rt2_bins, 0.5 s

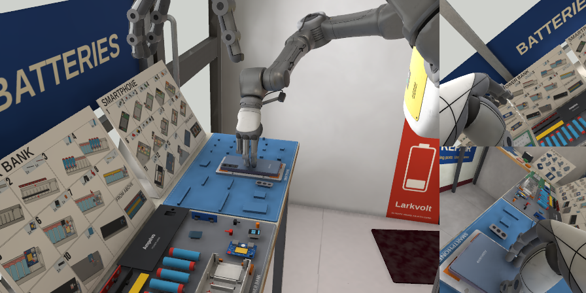R 511 -60 900, -3 1 -100, -2 100 1, 30, tips 15 27 135, 26 74 135, 7 74 135, -11 43 72. L 483 506 1346, 0 0 -100, -100 0 0, 104, tips 9 10 133, 25 -112 135, 6 -113 135, -11 -113 131. Base. Camera 299 1016 1464, 25 -87 -43, -96 -27 -1

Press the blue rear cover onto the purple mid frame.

0 128 128 118 128 128 128 181 128 129 127 128 128 128 128 128 128 128 128 128 128 128 128 128 128 128 0 128 128 128 128 128 128 128 128 128 128 128 128 128 128 128
